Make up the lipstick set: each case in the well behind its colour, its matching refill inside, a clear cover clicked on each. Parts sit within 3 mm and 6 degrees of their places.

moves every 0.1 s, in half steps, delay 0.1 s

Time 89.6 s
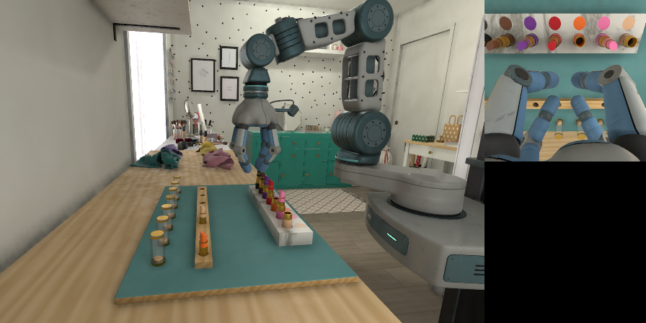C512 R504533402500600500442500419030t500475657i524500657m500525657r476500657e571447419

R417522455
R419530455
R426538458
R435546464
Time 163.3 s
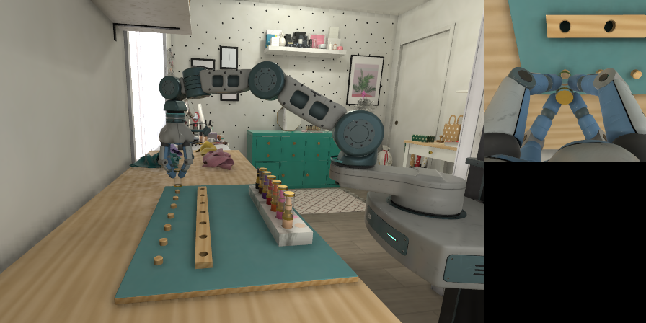C512 R450546450500600500441500419019t500480657i518500657m500518657r481500657e520477430

R572426495
R588438496e588420506
R599452493
R603462494
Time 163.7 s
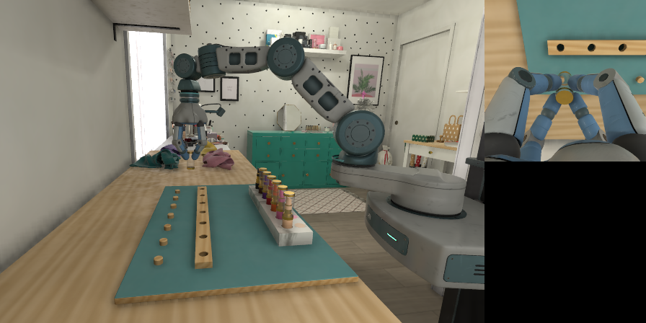C512 R465532449500600501441500419019t500480657i518500657m500518657r481500657e538461430

R605472493
R607480493
R609486493
R611490492
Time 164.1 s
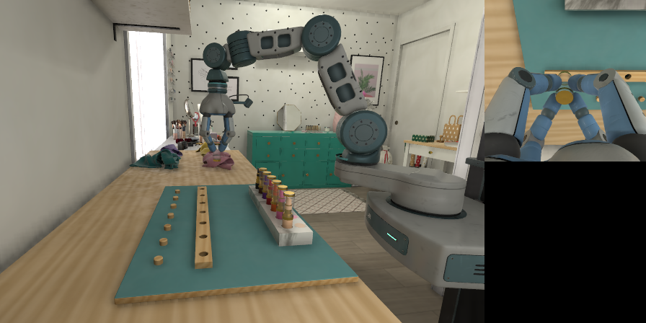C512 R484527448499600501441500419019t500480657i518500657m500518657r481500657e554452430

R607496493
R599502493
R582506495
R562510495
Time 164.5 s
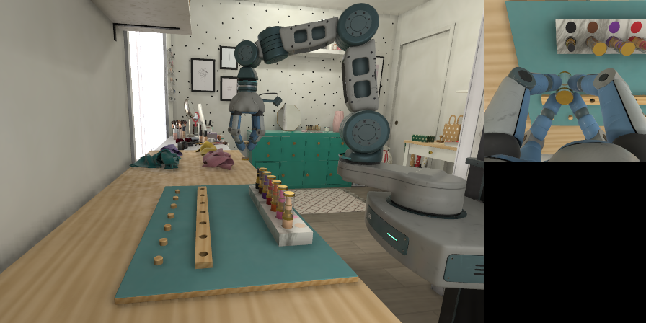C512 R509526446499600500441500419019t500480657i518500657m500518657r481500657e579446428

R539508499
R518504499
hold
hold
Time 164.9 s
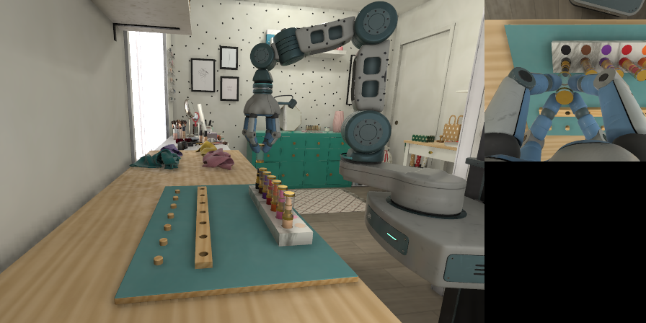C512 R516527446500600500441500419019t500480657i518500657m500518657r481500657e584446427

hold
R498518500
R498538498
R498556498
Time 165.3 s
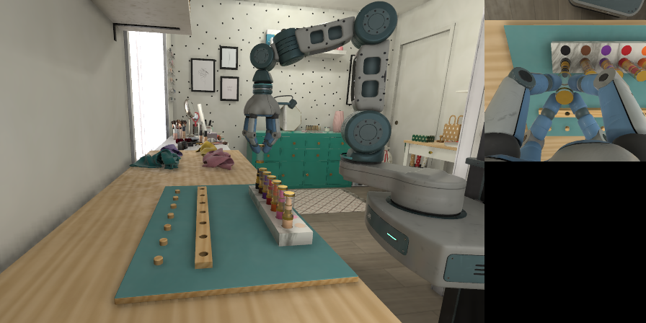C512 R516529446500600500441500419019t500480657i518500657m500518657r481500657e583446427

R498562500
R500550500
R500534500i483499491m500482491r517499491
R500522500
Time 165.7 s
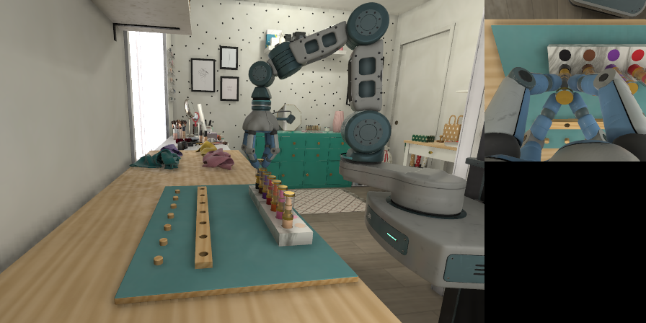C512 R515541446501600500442500419019t500480657i518500657m500518657r481500657e578446429

R500518500
R500510500
R500504500
hold
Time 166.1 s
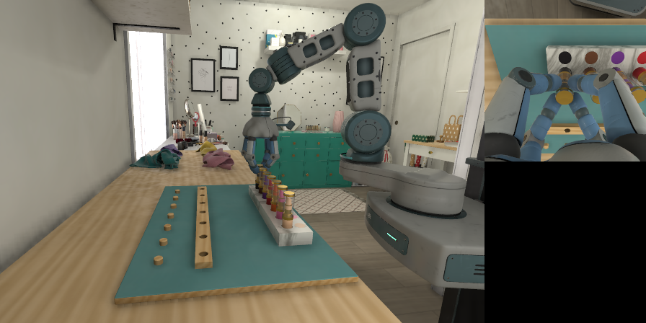C512 R515544446500600500442500419018t500480657i518500657m500518657r481500657e577446429

hold
R502514500
R502526500i483499491r517499491
R502528500
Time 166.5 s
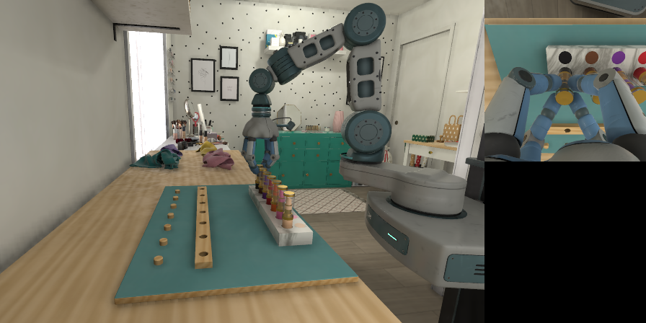C512 R515545446500600500441500419018t500480657i518500657m500517657r481500657e577446429

R502528500
R500528500
R502526500
R502510500
R502494500
R500488500
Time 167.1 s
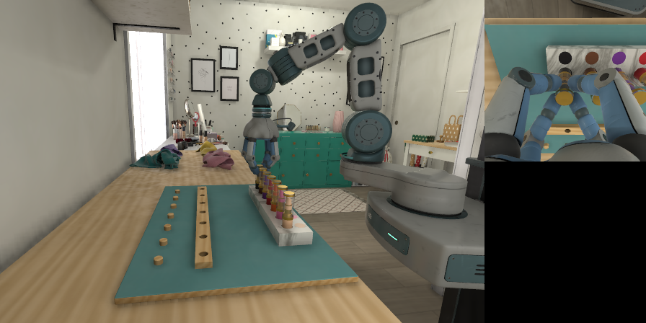C512 R515545446500600500441500419018t500480657i518500657m500517657r481500657e577446429

R500486500
R500490500
hold
hold
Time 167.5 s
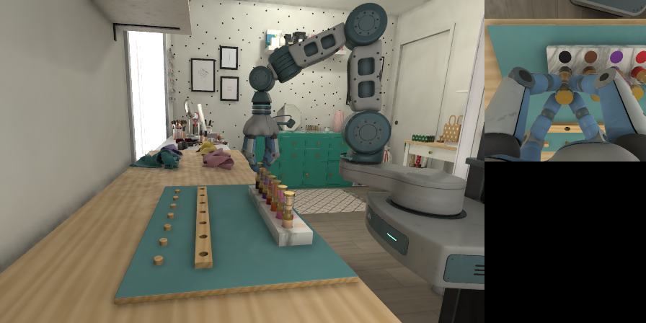C512 R515542446500600500441500419018t500480657i518500657m500517657r481500657e578446429

hold
R500508500
R500514500t500508496i487500494m500486493r513500494
Rt500503499i495500498m500495498r505500498
Rt500499500i501500500m500501500r499500500
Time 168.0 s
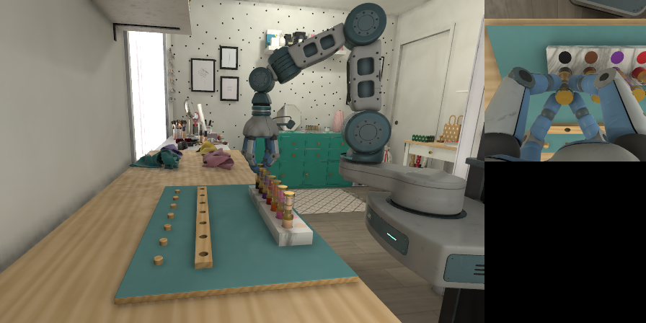C512 R515544446500600500441500419019t500480657i519500657m500518657r481500657e577446429

R500498500t500497500i503500500m500503500r497500500
Rt500495500i505500500m500505500r495500500
Rt500492500i509500500m500511500r492500500
Rt500494500i507500500m500509499
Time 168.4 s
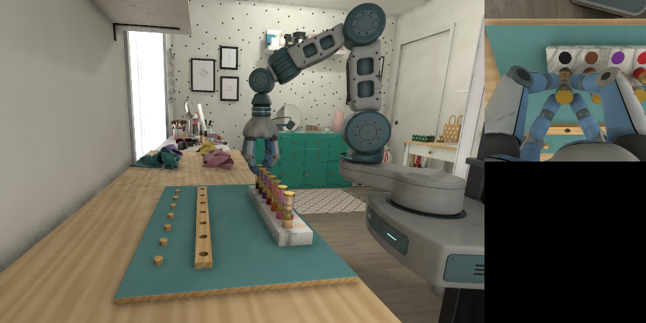C512 R515544446500600500441500419027t500476657i522500657m500521658r477500657e577446429

Rt500497500r496500500
R500494500m500502500
R500480500
R500462500
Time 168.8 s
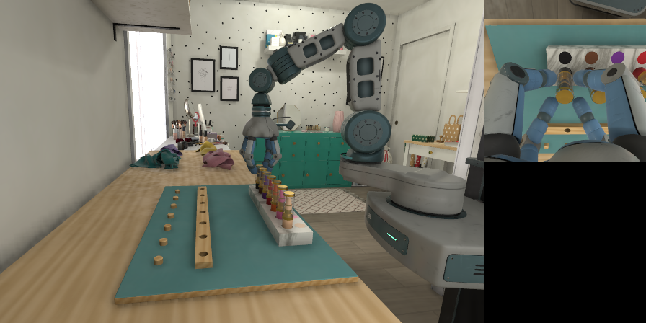C512 R515543446500600500441500419039t500471657i528500657m500529657r472500657e578446428

R500442500m500499500
R494422499t500489500i512500500m500511500r488500500
R486408498t500477500i524500500m500523500r476500500
R478408496t500471500i529500500m500529500r470500500
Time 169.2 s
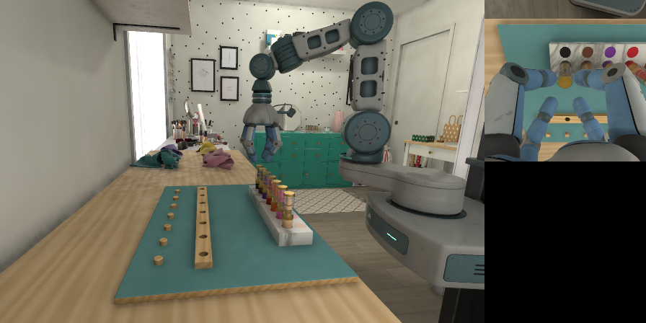C512 R515529446500600500441500419048t500466657i533500657m500533658r467500657e582446427

R467416494t500479500i522500500e481502503
R458436495
R456464494
R465486494
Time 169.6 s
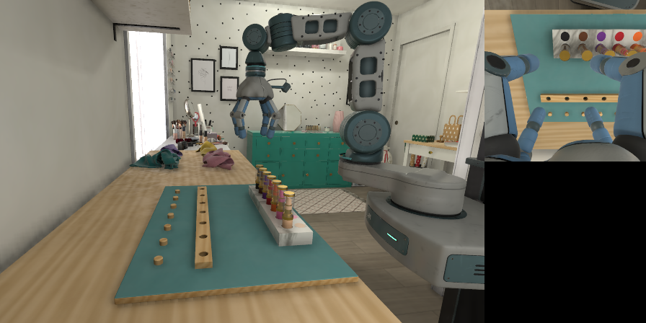C512 R508514445500600500441500419098t500441657i558500658m500558658r442500657e576446427

hold
R496500499m500501500
hold
hold
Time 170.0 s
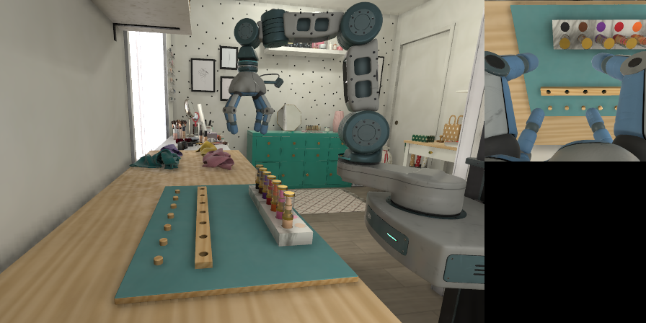C512 R504513444500600500441500419099t500441657i559500658m500559658r441500657e574447427

hold
hold
hold
hold
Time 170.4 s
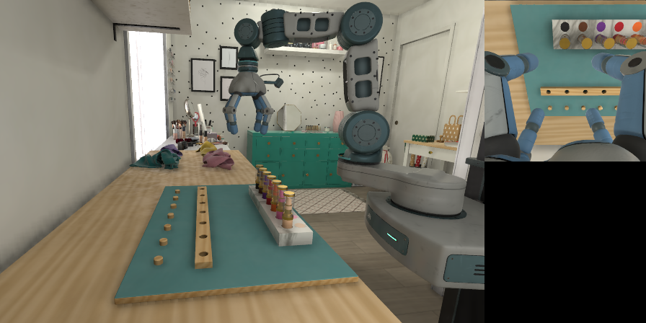C512 R504513444500600500441500419099t500441657i559500658m500559658r441500657e574447427

hold
hold
hold
hold
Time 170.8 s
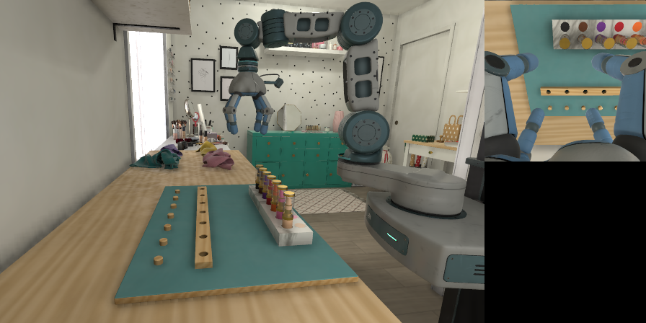C512 R504513444500600500441500419099t500441657i559500658m500559658r441500657e574447427

done
